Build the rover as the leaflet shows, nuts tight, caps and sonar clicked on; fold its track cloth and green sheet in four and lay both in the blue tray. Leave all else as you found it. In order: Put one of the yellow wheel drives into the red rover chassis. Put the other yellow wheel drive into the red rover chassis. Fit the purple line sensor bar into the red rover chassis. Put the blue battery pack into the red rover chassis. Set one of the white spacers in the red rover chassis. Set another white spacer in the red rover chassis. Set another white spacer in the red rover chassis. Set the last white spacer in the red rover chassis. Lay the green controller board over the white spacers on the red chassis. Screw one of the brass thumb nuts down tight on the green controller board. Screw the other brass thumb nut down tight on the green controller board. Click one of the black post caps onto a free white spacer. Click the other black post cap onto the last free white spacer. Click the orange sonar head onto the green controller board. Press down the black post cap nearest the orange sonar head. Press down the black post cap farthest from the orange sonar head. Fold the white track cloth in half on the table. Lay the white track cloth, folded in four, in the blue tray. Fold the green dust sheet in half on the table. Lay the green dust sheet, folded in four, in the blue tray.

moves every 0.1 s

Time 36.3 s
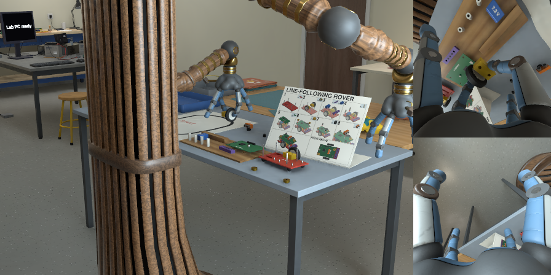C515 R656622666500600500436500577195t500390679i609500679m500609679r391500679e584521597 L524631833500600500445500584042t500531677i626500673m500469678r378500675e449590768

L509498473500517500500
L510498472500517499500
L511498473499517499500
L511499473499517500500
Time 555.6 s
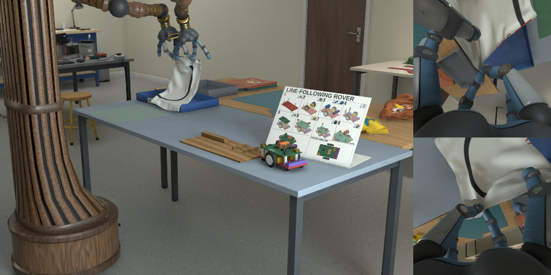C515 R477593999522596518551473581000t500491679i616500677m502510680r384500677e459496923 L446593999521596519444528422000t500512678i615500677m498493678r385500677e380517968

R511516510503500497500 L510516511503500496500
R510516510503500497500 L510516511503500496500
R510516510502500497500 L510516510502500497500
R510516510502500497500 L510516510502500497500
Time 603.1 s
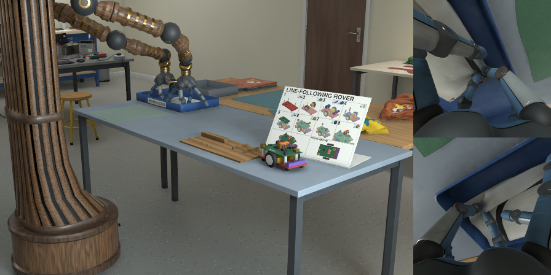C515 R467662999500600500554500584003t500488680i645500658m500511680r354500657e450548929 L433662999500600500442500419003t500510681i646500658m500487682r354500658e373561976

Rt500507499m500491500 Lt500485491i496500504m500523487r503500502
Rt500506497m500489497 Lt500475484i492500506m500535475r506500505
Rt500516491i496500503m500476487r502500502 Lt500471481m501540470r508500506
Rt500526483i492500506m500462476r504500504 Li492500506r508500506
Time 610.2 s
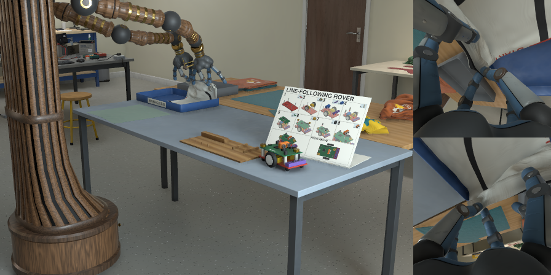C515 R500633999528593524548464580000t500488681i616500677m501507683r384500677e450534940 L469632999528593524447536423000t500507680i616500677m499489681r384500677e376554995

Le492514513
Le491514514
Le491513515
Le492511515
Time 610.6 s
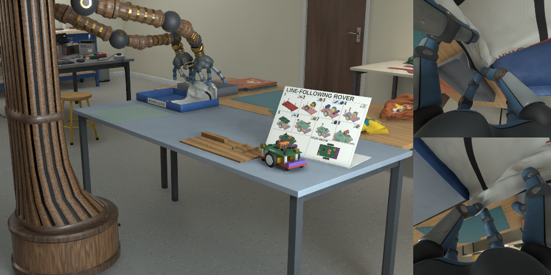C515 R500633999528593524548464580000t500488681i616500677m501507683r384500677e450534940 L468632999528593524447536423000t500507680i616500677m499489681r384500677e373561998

Le492510516
Le492510516
Le492508516
Le492507517
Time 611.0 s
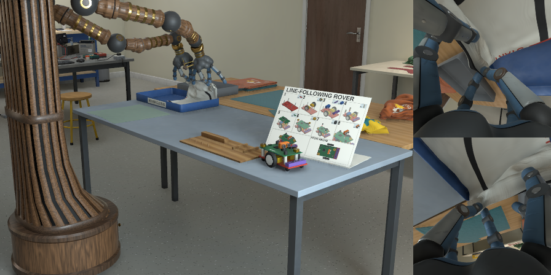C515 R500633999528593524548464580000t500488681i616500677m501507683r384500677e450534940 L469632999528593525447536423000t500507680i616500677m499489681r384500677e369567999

Le492506517
Le493506517
Le493505517
Le493504518
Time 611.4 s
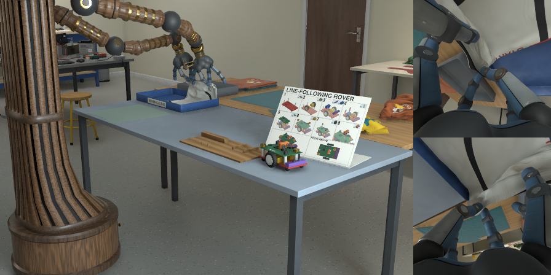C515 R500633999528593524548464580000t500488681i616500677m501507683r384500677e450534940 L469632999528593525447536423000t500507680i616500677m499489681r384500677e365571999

Le493503518
Le494501517
R498499499 L497499499e495501515
R496501498499500501500 L495501498499501500500
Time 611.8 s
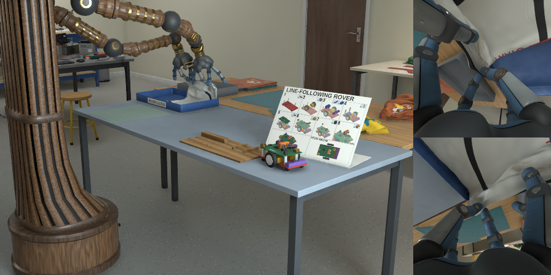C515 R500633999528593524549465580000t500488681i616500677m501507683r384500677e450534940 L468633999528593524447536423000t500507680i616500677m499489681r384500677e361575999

R494503496 L494503496498501501500
R492504494498500502500 L493505494498500502500
R491506492497500503500 L491506492497500503500
R489507491497500503500 L489507492497500503500
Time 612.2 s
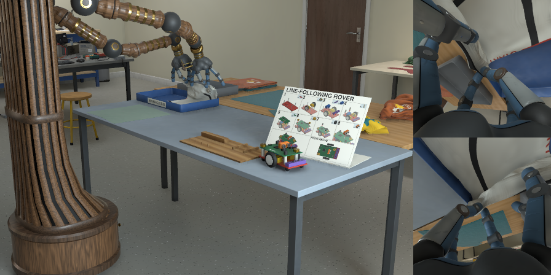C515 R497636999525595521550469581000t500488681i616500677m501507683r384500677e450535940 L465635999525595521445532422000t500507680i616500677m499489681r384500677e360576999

R488508491497500504500 L488508491497500504500
R488508491497500504500 L488508490497500504500
R488507490497500503500 L489506490496500504500
R488506490497500503500e497504504 L489506491496500504500
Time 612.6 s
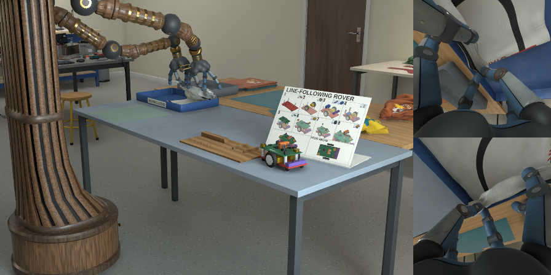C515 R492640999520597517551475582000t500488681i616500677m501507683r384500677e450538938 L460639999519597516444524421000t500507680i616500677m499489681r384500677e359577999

R488506490496500504500e496502506 L488506491497500503500
R488505490496500504500 L487507490497500503500
R488505490497501504500 L487507490497500504500
R488505490497501504500 L488506491497500504500
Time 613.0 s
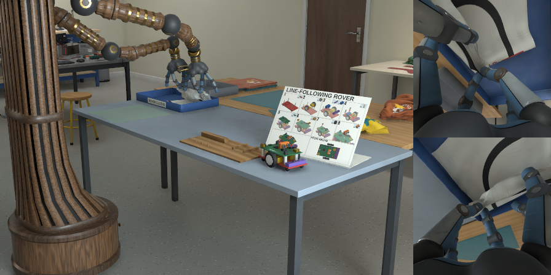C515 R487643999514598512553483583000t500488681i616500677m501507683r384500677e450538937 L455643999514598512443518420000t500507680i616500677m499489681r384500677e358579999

R488506490496500504500 L487506490496500504500
R487506490496500504500 L487506490496500504500
R485506490497500504500 L486506490496500504500
R485506489497500504500 L485506489496500505500
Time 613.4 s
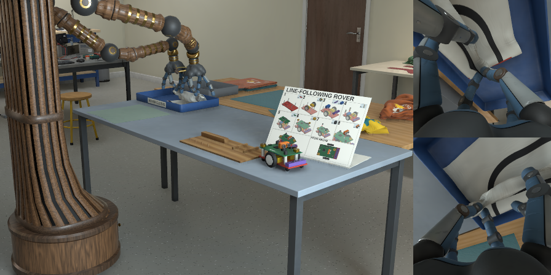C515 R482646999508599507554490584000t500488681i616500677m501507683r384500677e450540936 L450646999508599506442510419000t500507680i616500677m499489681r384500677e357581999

R486506488496500504500 L485506488497500505500
R487506489496500504500e496503506 L486506489497500504500
R489507491496500504500 L489507492496500503500
R493507496 L494508496497500503500
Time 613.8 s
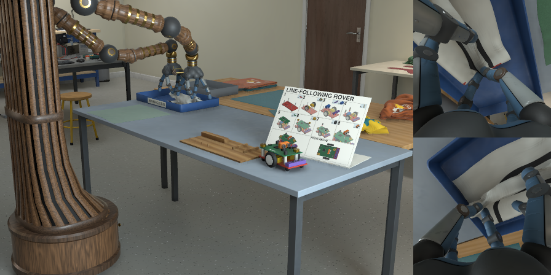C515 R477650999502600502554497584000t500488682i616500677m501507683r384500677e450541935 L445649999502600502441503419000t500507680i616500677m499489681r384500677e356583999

R498510500498500502500 L498510500498500502500
R503512504 L503511504499500501500
R506512506499500501500 L506512507499500501500
R507511507 L507511508
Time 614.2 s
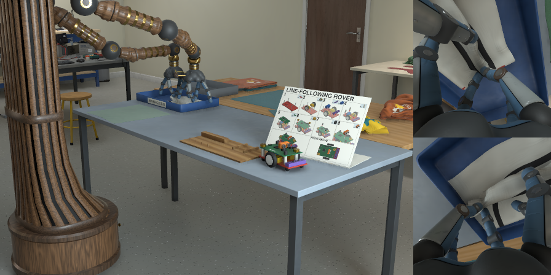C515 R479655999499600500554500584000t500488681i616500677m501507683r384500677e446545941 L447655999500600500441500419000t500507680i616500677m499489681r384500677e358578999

R508510508 L508509508
R508508508 L508508508
R509506509 L509507508
R508506509 L508506508
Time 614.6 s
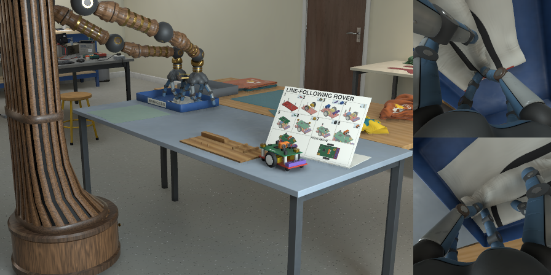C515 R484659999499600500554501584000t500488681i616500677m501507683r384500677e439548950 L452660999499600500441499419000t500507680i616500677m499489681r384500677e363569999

R506505507 L506504507
R505503504 L503502506
R503500502 Le508450536
L496497499
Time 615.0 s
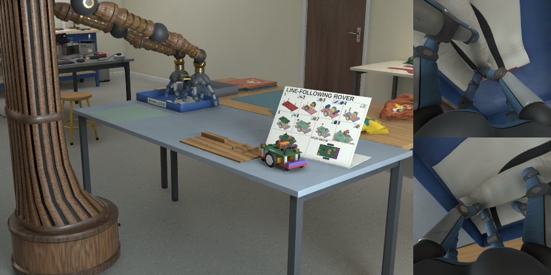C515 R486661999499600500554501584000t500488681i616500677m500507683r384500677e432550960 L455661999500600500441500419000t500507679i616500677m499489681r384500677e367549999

R498499498
hold
hold
R497498498
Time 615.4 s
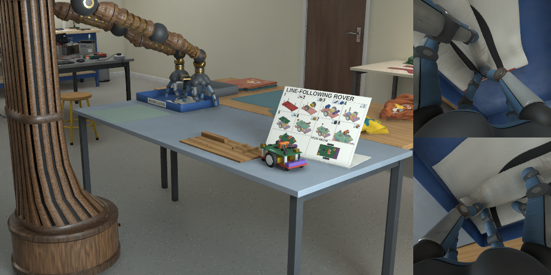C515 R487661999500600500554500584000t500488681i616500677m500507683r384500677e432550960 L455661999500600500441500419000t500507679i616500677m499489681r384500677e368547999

hold
hold
hold
hold
R496498496
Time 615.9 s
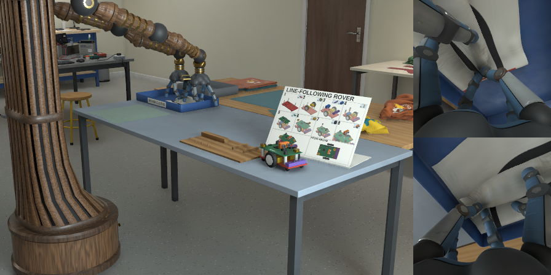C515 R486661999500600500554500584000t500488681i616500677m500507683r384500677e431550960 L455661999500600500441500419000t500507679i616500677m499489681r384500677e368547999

R494498495 L494499496e498515491
R493499493 L494499494e496532479
R491499492 L490500492e494542471
R490499491 L488500492e493534476
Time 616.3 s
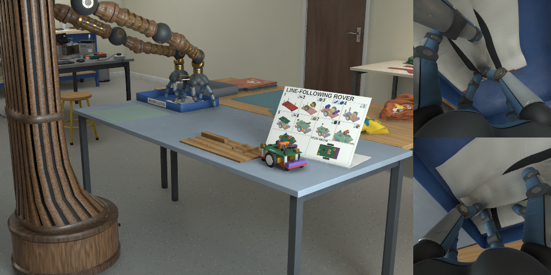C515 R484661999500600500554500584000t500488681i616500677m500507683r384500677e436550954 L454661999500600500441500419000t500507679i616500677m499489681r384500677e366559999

R489498491 L488500492e494521487
R490499492 L490500492e495512494
R490499492 L491500493
R490500492e503499495 L491501494
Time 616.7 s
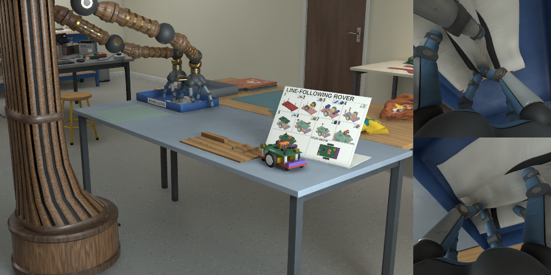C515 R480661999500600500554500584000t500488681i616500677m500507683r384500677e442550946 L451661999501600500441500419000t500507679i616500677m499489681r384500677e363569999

R491499493 L492500495
R493499495 L493500495
R495500496 L495500496
hold
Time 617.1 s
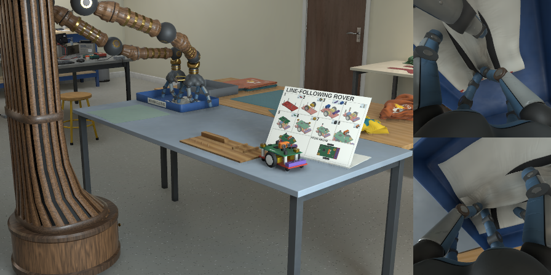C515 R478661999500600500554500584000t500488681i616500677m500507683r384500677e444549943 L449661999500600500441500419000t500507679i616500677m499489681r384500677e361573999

R498499499
hold
L497500499
hold
hold
L497500499
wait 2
R500499501
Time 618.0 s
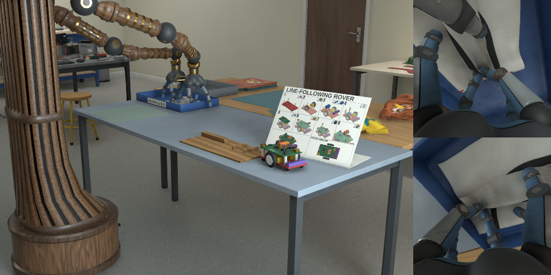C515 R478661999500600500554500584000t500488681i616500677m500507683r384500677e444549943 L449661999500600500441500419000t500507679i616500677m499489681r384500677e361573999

R502499503
R504500505 L498500500
R505500506
R506499506 L498500500
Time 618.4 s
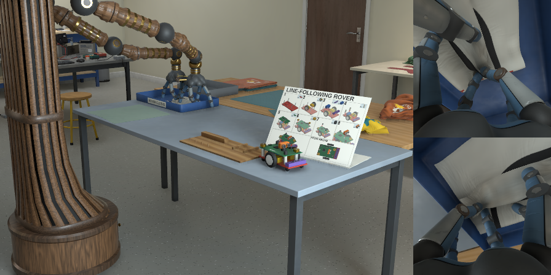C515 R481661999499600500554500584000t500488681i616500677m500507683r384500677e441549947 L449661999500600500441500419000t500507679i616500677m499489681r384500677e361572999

R505498505
R503499503
R502499502
R500497501 L498498499
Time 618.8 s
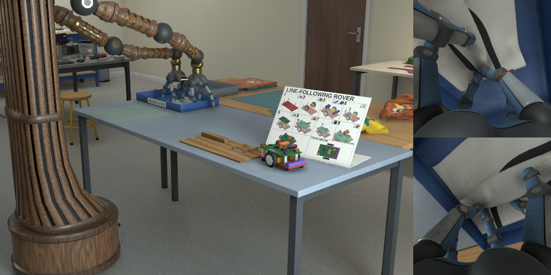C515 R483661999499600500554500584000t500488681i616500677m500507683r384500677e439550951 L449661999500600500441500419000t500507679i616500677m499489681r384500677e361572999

R498495499 L498496499
R497492498 L497492499
R496489497 L497489498
R494490496 L496490497
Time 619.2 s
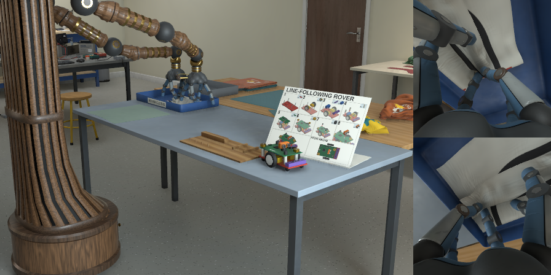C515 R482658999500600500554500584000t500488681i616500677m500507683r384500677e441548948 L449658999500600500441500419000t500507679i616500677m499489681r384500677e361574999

R494493495 L495493497
R493495494 L495495497
R492496493 L495496496
R491497493e503498496 L494498496
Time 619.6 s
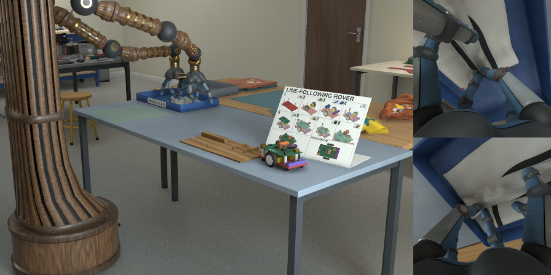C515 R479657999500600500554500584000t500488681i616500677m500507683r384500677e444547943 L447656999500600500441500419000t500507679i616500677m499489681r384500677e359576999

R491497493 L493499496
R492497495 L494498496
R493499496 L495499497
hold
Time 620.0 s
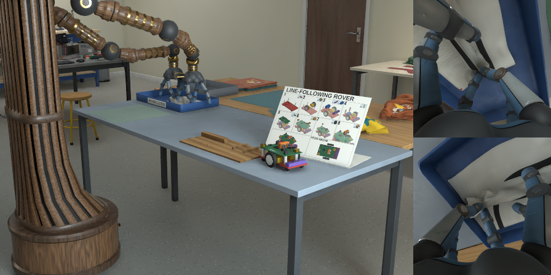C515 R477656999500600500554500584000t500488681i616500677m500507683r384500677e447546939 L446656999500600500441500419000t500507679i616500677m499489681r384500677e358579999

R498499499 L498500499
hold
hold
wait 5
R500502501 L500501501
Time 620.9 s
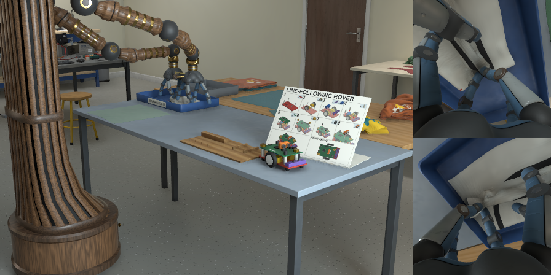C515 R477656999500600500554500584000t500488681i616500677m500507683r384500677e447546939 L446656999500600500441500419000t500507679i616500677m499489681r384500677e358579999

R502504502 L502503503
R502504503 L502504503
R502504503 L501504503
R502504503 L502504503
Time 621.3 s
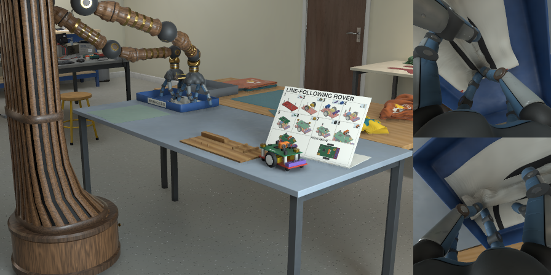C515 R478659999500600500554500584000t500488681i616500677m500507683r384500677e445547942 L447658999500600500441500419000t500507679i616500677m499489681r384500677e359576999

R502504503 L502504503
R502504502 L502504503
R501504502 L502504503
R501502501
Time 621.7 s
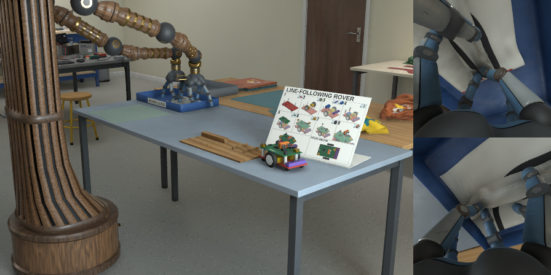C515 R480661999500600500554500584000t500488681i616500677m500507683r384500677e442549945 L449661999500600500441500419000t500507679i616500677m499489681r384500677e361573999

hold
hold
R498499499
Rt500530480m500458470 Lm501538471
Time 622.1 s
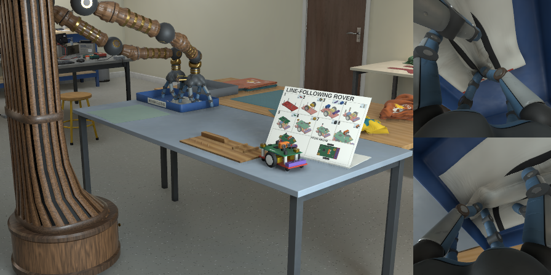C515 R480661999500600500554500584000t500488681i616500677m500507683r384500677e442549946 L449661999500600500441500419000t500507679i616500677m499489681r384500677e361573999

Rt500518487i508500496m500474483r492500497 Lt500487489i508500496m501525481r492500497
Rt500495495i519500490m500502494r483500491 Lt500510498i517500491m501497494r483500491
Rt500480498i522500487m500524498r478500487 Lt500521499i528500482m501477499r478500487
Rt500479500i516500489m499530499r480500486 Lt500525501m501473500r484500489
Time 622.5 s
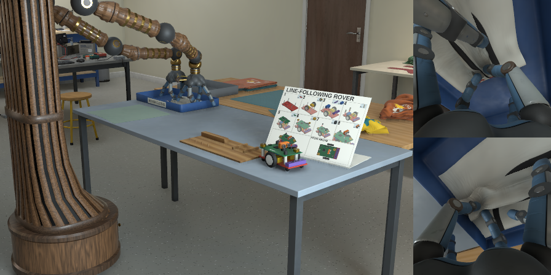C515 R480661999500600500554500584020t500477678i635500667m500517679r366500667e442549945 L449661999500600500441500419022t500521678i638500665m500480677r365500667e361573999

Rt500480501i510500492m499529500r486500489 Lt500522502i512500491r486500489
Rt500491500i509500492m500513499r491500493 Lt500511501i505500495m500490501
Rt500497500i507500494 Lr494500495
Lt500499500i502500498
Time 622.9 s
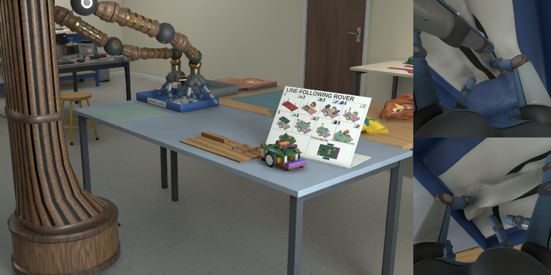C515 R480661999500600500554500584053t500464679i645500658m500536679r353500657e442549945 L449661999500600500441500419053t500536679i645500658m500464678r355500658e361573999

Lt500499500
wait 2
R499496500 L498496500
R500492501 L499493501
R500491501 L500492501
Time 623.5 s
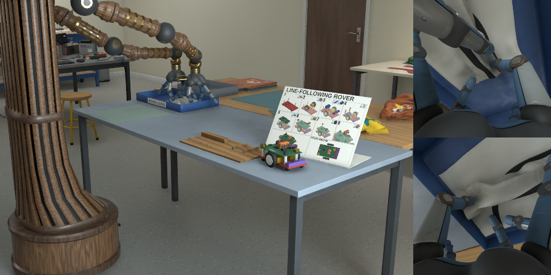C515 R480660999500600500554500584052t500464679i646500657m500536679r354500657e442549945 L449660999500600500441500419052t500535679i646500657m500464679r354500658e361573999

R500492501 L501492501
R501493502 L501493502
R502494502 L501493503
R502494502 L502493503
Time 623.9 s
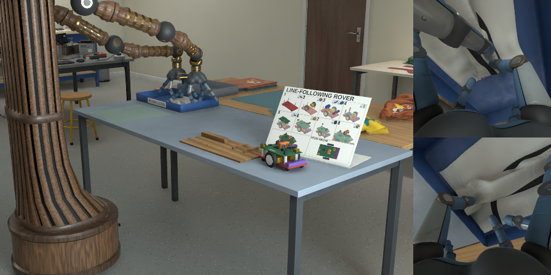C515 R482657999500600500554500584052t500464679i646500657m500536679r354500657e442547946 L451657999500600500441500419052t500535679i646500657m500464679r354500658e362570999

R501494502 L503494503
R500496501 L501496502
hold
hold
